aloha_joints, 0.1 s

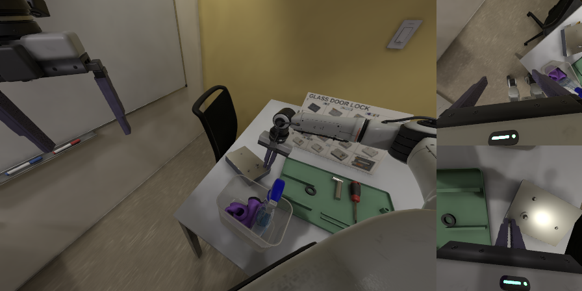R joints 67 66 -83 89 -99 76 -94, 460 -416 59, 0 0 -100, 89 46 0, 7. L joints 128 25 -105 83 -57 97 -125, 465 121 407, 0 0 -100, 0 -100 0, 128. Torso joints 372. Base. Head -23 43. Camera 147 -32 596, 67 -29 -68, -39 -92 0
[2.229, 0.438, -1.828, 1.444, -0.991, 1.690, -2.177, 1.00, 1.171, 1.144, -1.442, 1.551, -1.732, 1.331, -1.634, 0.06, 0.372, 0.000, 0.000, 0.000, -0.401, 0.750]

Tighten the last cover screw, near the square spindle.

[2.229, 0.438, -1.828, 1.444, -0.991, 1.690, -2.177, 1.00, 1.150, 1.143, -1.414, 1.551, -1.741, 1.340, -1.155, 0.00, 0.372, 0.000, 0.000, 0.000, -0.400, 0.750]
